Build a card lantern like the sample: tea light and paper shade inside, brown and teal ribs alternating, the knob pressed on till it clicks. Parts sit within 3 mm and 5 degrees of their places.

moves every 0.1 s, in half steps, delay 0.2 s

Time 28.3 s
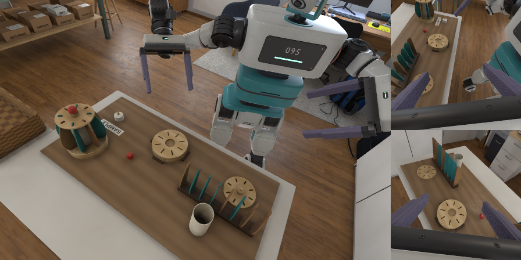C548 R494604382522566428406495467128e480616480 L590588351436567538529475592128e689581359

hold
B500500496
B502500487
B504500474
R498500500 B506500462
L498500500 B507500451
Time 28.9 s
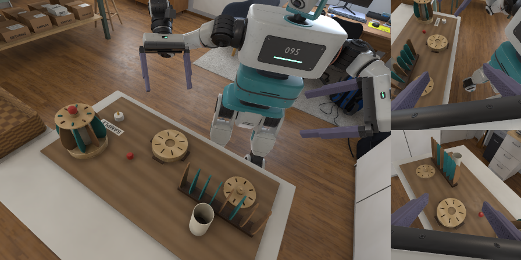C548 R492604385519566427405495470128e481616482 L588588351437567540532475591128e687581357

R498500502 B508499441
L498500500 B509499434
B509499429
B510500427
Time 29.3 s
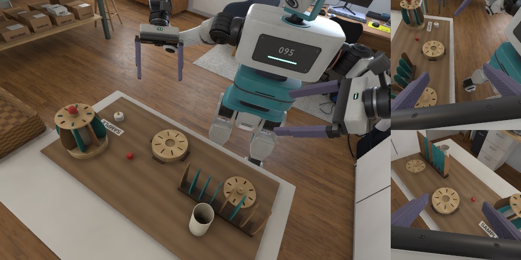C548 R482604400507566425401495486128e486616496 L571588351444566550546475585128e672581342

L500500502 B510500426
B510499428
B509499432
B508499439
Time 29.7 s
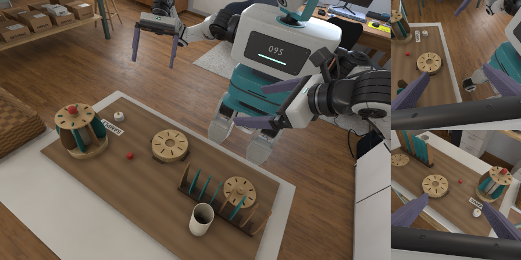C548 R473604423490566425400495508128e498616516 L548588356457567561564475573128e645581325

R502500500 B507500448
B506500458
B505500469
R500500498 L502500498 B503500482
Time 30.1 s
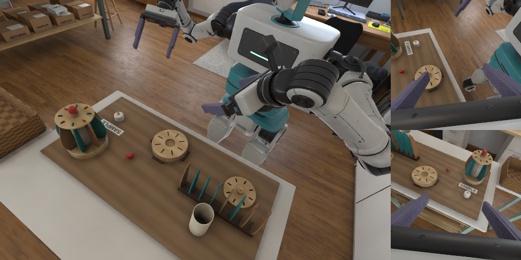C548 R469604443477566428404495526128e511616531 L531588364469567568576475560128e619581315

hold
hold
R500500498
hold
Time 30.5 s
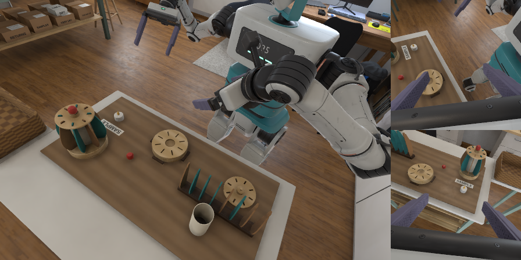C548 R468604448474566429405495530128e516616535 L527588366472567569579475556128e610581313

hold
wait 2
R498502498
R494504496498502498500
R490506492498502496500e492506492
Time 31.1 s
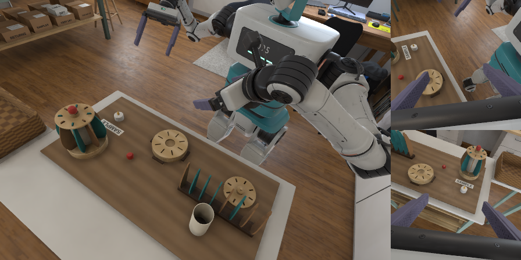C548 R468604448474566429405495530128e516616535 L527588366472567569579475557128e611581313

R488510490498504492500e486510488
R485512483496506492500e484512485
R481516479496506490500e483514483
R477520475496506488500e479512479
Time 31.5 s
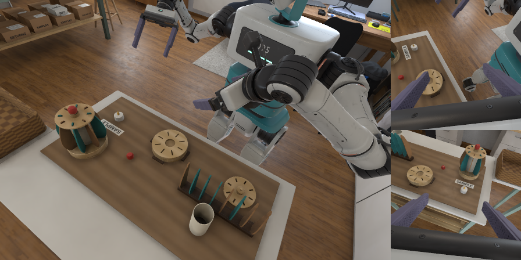C548 R466606446475566429405499532128e514617533 L527588365472567569579475557128e611581313

R475524471496508488500e479512477
R475528465498508486500e475516473
R473530461498510486500e471514469
R473534457500510486500e471514467
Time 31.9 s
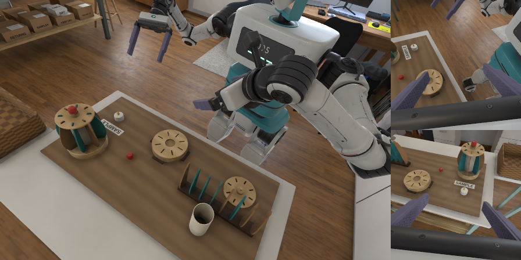C548 R461611440478566428408509537128e510620529 L527588366472567569579475557128e611581313

R474536453502510486500e467512465
R474538449502510488500e467508465
R476540449504510488500e467508463
R478540449506510490500e467504461
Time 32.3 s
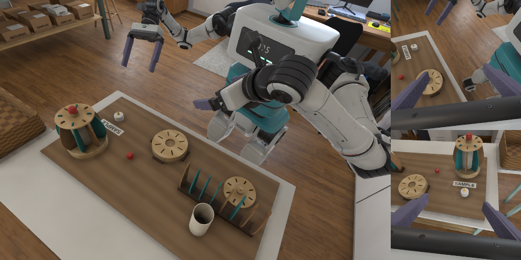C548 R455618429480569430412519544128e503622522 L527588366472567569579475557128e611581313

R478542449508510492500e467502461
R480542449510510494500e467498461
R482542451510510496500e469496463
R481540455512510498500e469492465
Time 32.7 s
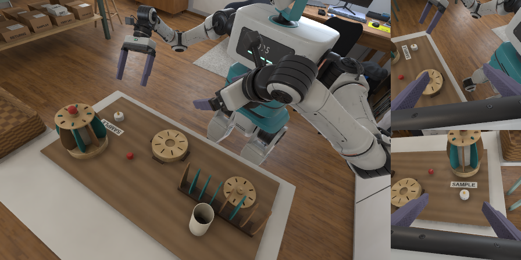C548 R450628418481574436417523551128e495623514 L527588366472567569579475557128e611581313

R479536459512510500500e471490465
R479534465512510502500e473488469
R481532471512510504500e475488471
R481528475512508506500e479488477
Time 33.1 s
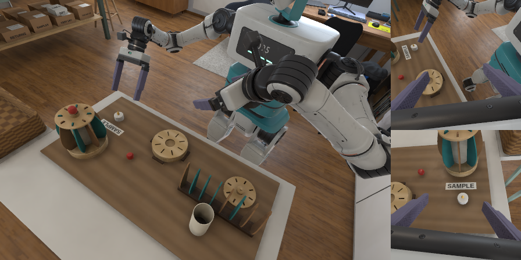C548 R445636408477580445422518560128e488621505 L527588365472567569579475557128e611581313

R481524479510508506500e481486477
R481520483510508506500e483486481
R480516487510506506500e485486483
R482514491508506508500e488488488
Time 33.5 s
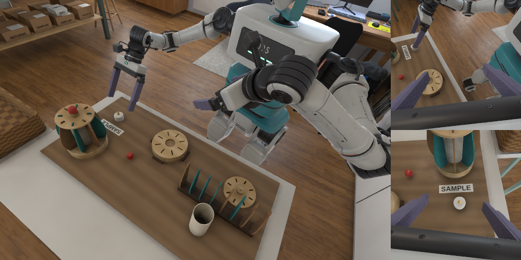C548 R441643403470584455426509566128e482618499 L527588366472567569579475557128e611581313

R486512494506506506500e490490492
R490508496504504504500e492492494
R492504496502502504500e496496496
Re498498498
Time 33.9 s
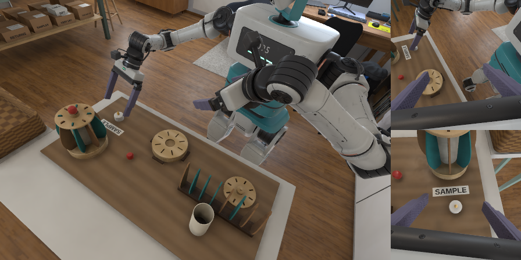C548 R437646402464585461428502570128e479615496 L527588366472567569579475557128e611581313

hold
hold
R500504502500500500460
R500524502500500500460
R500544502500500500460
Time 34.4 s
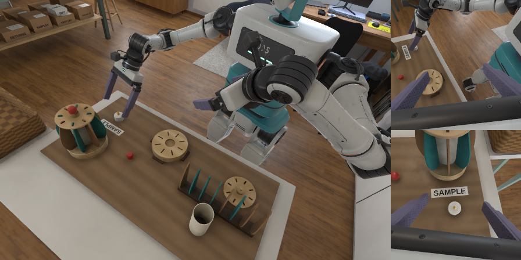C548 R437646401463584462429500570128e479615495 L527588365472567569579475557128e611581313

R500550502500500500460
R502546500500500500460
R502532500500500500463
R500518500
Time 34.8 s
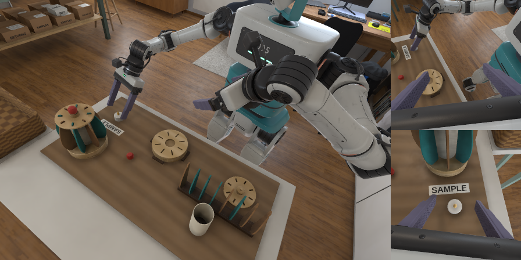C548 R436654402463585462429500570088e481617497 L527588365472567569579475557128e611581313

hold
R500502500
R500500500500500500481
hold
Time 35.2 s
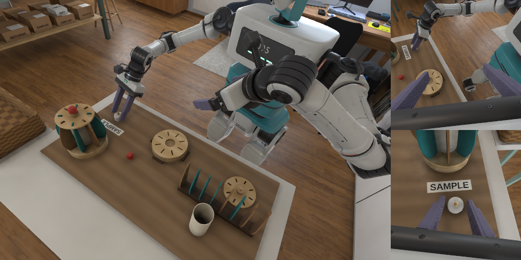C548 R437658401463585462429500570051e482618498 L527588366472567569579475557128e611581313

hold
hold
R500500500500500500494
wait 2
R500486500
R504470498
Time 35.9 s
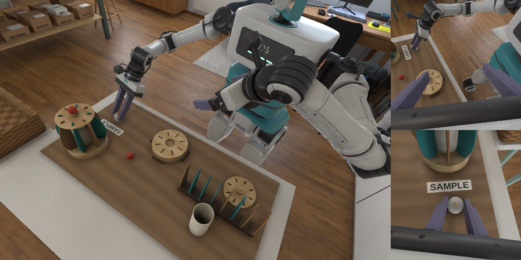C548 R437659401463585462429500570036e482618498 L527588366472567569579475557128e611581313

R524450487
R549438472
R576442457502494500500
R594452445500488500500
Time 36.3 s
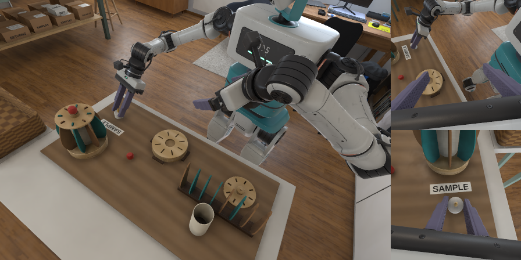C548 R439652400463584462429500570036e480617496 L527588366472567569579475557128e611581313

R602460439500484500500
R606468438500482498500
R608480436500482498500e497502426
R608492436500482500500e490486432
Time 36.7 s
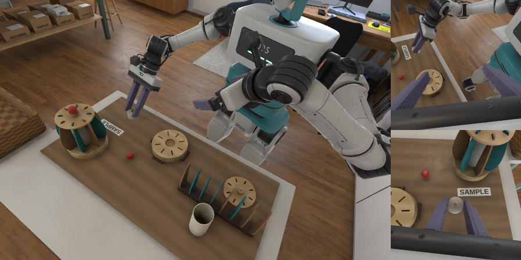C548 R458641389465584459424499565036e478619483 L527588366472567569579475557128e611581313

R608506438500482500500e494486434
R602520441500484498500e498488438
R582536455498490498500e508500452
R555546468
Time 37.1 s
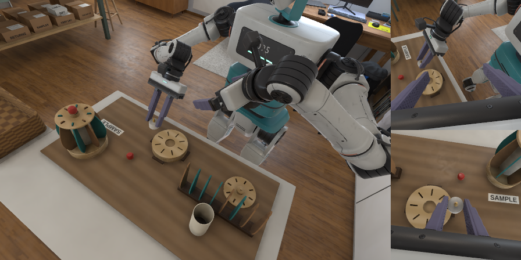C548 R482639375470584455416499554036e477617466 L527588366472567569579475557128e611581313

R529542485
R508530496
R502516500
hold
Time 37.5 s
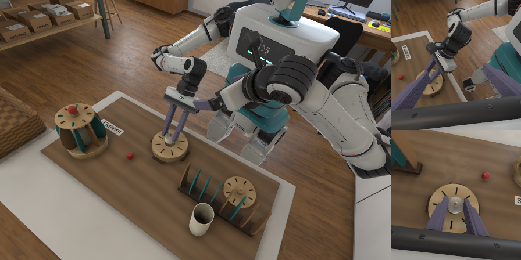C548 R495647367473584454414500550036e479619459 L527588365472567569579475557128e611581313

hold
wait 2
R498504500
R498508500
R498510502
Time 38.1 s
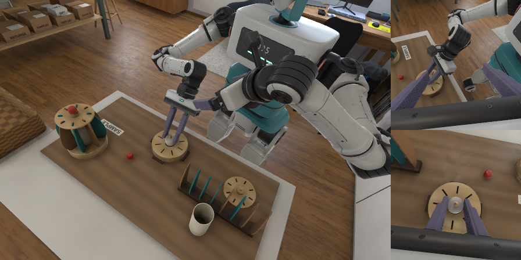C548 R495649367473584453413500550036e480620460 L527588366472567569579475557128e611581313

R500512502
R500512500
R500510500
R500506500
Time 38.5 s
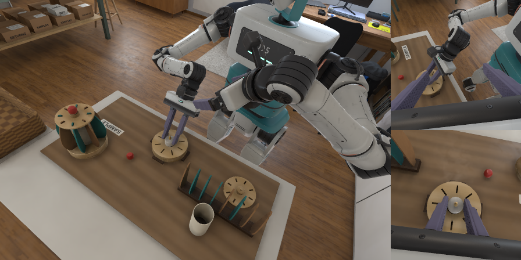C548 R495651367473584453413500550036e480621461 L527588366472567569579475557128e611582313

hold
hold
R500500500500500500520
hold
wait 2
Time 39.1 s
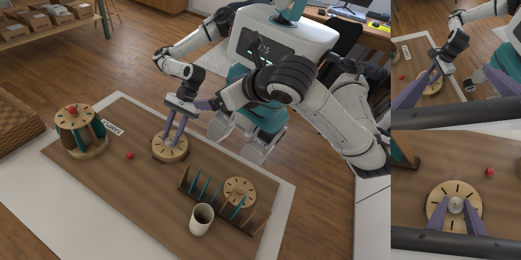C548 R495653367473584453413500550036e480621461 L527588365472567569579475557128e611581313

hold
hold
R500496500 L498502494500496500460
R500478500 L493516464494480498460
R498458502 L490530430488464498460
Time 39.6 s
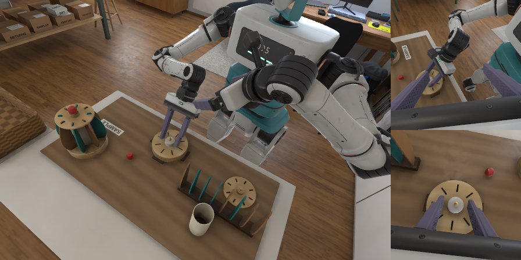C548 R495653367473584453413500550056e480621461 L527588365472567569579475557128e611581313

R485440516500498500500 L489536412486450496500
R469428531 L487538410484444493500
R452428546500496500500 L487534414484442491469
R440434558500494500500 L489532416484440489500
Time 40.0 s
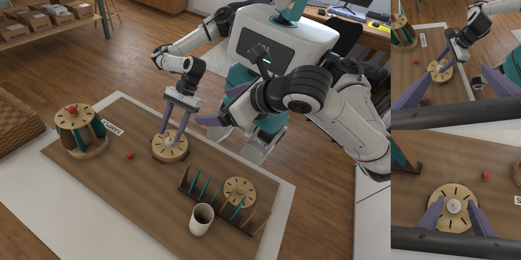C548 R493644369473584453413500550056e478618461 L525594352458572555561478576107e619581311

R436438562498492502500 L493532418486440488500
R434440564498492502500 L495532420488442486500
R432442566500492500500 L497534422491442484500
R432446566500492500500 L497536424493440484500
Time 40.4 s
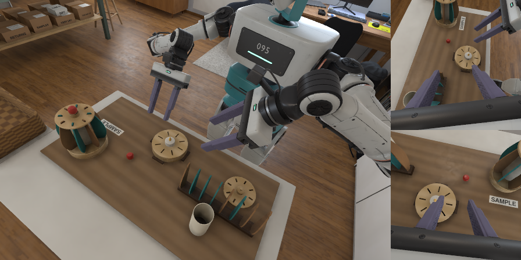C548 R481629381475583451411500546056e472609474 L523601334445580524520484597076e627579311

R432448566498492502500 L499538424495440484500
R432446566498492502500 L501540426495440482500
R432446566498492500500 L503544426497440482500
R432448564498494500500 L502548428501442482500
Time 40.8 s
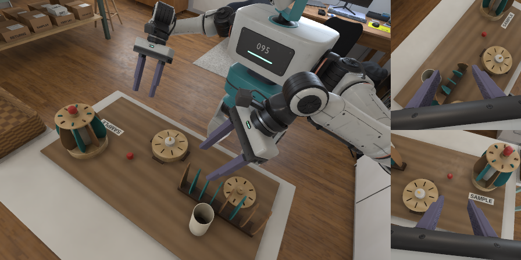C548 R466617395478583449408500540056e471599494 L522609316452587496474490596076e625576311

R432448562498494502500 L504556430503444484500
R436450558498494502500 L504562438502448486500
R448458550 L503558456502462488500
R461470539500498500500 L501548476500478494500
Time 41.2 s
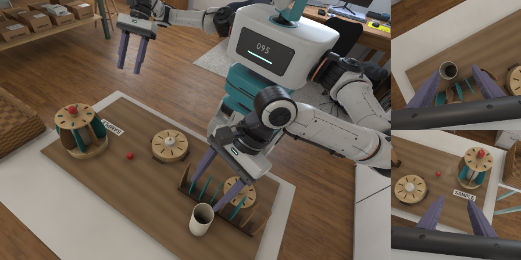C548 R451605410480582446406500535056e475590509 L522620300470593478434497575076e615576312

R477482521 L500528490500490498500
L500508498500496500500
hold
hold
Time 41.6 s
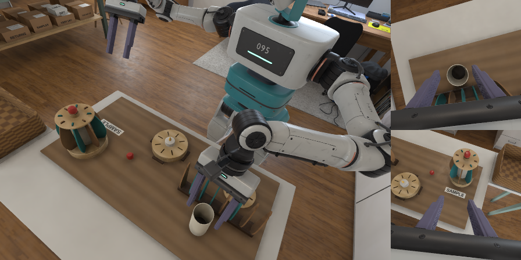C548 R443597418482581445405501532056e477586513 L523630294481595474420500560076e610579313

hold
hold
L500526502500502500497
L498550504500502500496
L498558502
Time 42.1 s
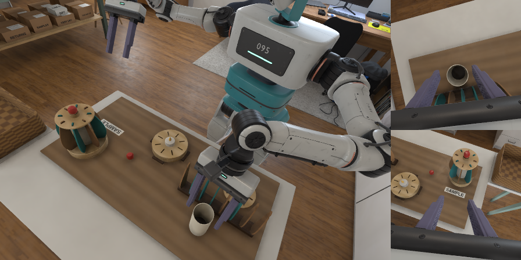C548 R443598418481581445405500533056e477586513 L523630294481595474420500560076e610579313

L498550500e504512500
L500534500e502508500
L502518500500498500497
L500510500
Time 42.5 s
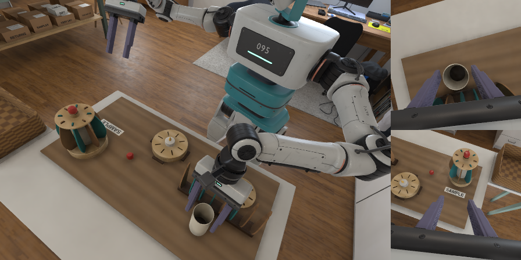C548 R443598418481581445405500533056e477586513 L522641294481595474420500561072e610583313

L500502500500500500497
hold
L500500500500500500497
L500500500
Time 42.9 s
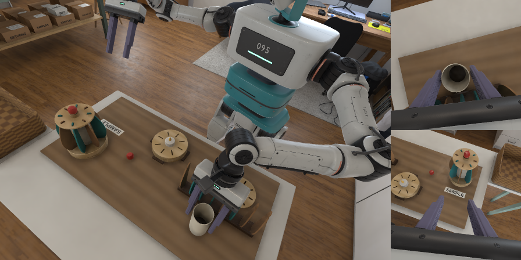C548 R443598418481581445405500533056e477586513 L522644294481595474420500560066e610584313

L500500500500500500497
hold
L500500500500500500497
hold
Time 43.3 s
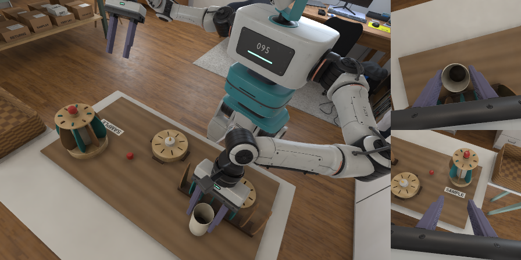C548 R443598418481581445406500533056e477586513 L523644294481595474420500560060e611584313

L500500500500500500497
hold
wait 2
L500480500
L496460502500502500500
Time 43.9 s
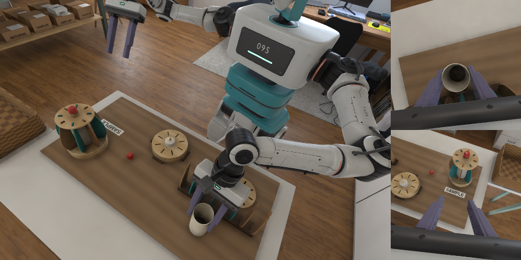C548 R443598418481581445406500533056e477586513 L523644294481595474420500560056e611584313

L474448513500506500500
L447446524500512500500
L423448535500518500500
L412452543500522500500
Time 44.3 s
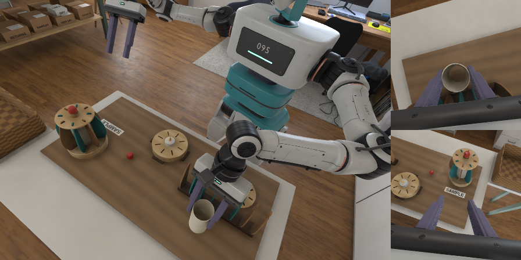C548 R443597418481581445406500533056e477586513 L520637295480595475421500562056e608581313

L408454553500524500500
L412458561498524500500
L431468580498526500500
L453478596500528502500
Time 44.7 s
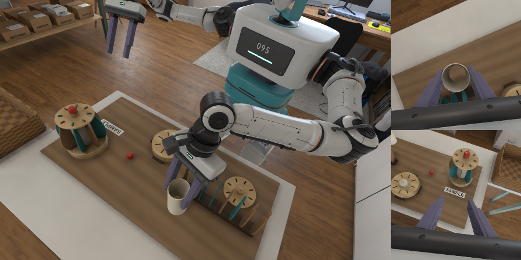C548 R443598418481581445406500533056e477586513 L502626305477595478432500573056e592575320

L476488607500528502500
L490496614500528502500
L500502616500526500500
L504504616502526500500
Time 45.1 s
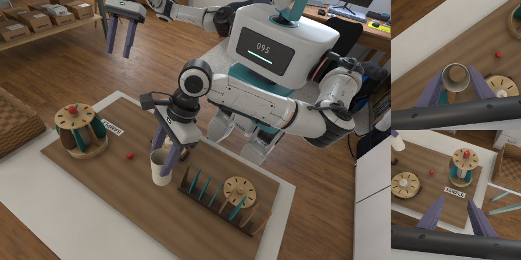C548 R443598418481581445405500533056e477586513 L491621325473595483449501586056e582572326

L506508614502524500500
L508512610500522500500
L511518598500518500500
L509526578502512498500
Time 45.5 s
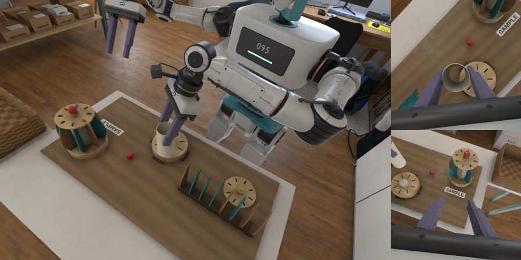C548 R443598418481581445405500533056e477586513 L492621351469594489466500594056e579573328

L504546546502506498500
L502560514
L500552500
L500532498
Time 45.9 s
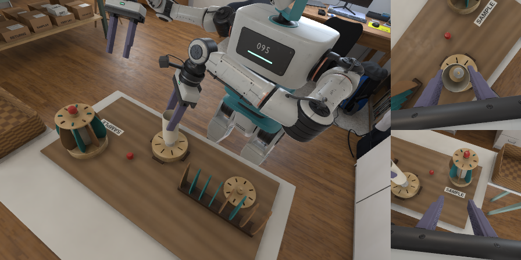C548 R443598419481581445406500533056e477586513 L494628368469595491476501597056e575576332

L500516500
L500508500
hold
hold
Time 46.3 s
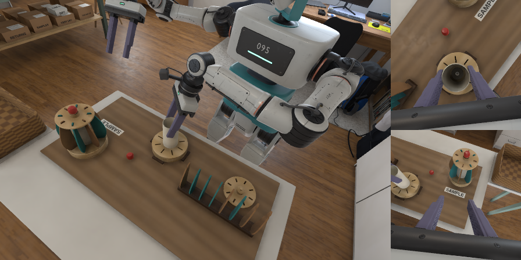C548 R443598418481581445405500533056e477586513 L494636368469595492476500597056e576580331

hold
L500500500500500500522
hold
hold
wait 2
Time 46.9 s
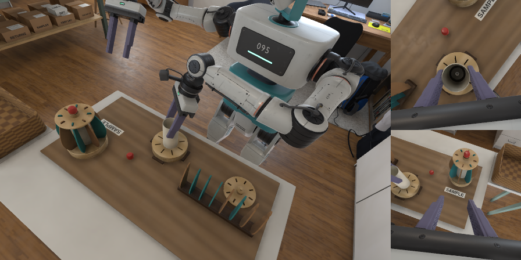C548 R443598418481581445406500533056e477586513 L494636368469595492476500597062e576581331

hold
L500478500
L500436500
L506414490500494498500
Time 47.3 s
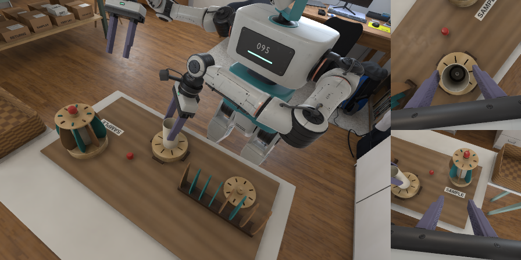C548 R443598418481581445406500533056e477586513 L494636368469595492476500597078e576581331

L517420471502484494500
L530436447504472488460
L543448425507462484460
L549458412509456484460
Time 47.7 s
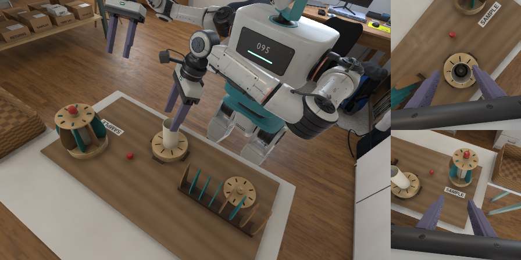C548 R443598419481581445405500533056e477586513 L496619364472596491468500595078e576572331

L551468408511454484460e533470479
L553484406511454482469e537468479
L553498406513454484500e539482477
L551512412512458488500e537488477
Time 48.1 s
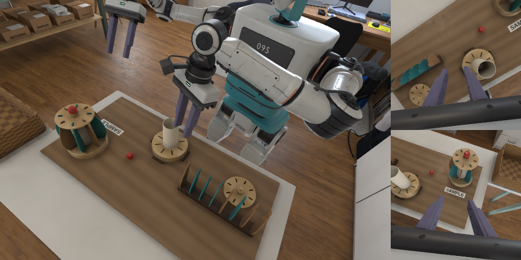C548 R443598418481581445405500533056e477586513 L507611344488599491438499579038e582566327

L545526421510464490500e535498479
L534532439508474492500
L521538463504484494500
L509532480502492498500
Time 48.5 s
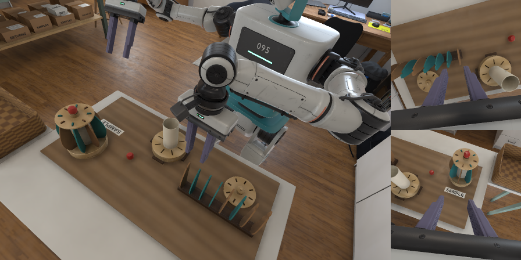C548 R443597418481581445405500533056e477586513 L517614326498600498418500557038e591563322

L502516494
hold
hold
hold
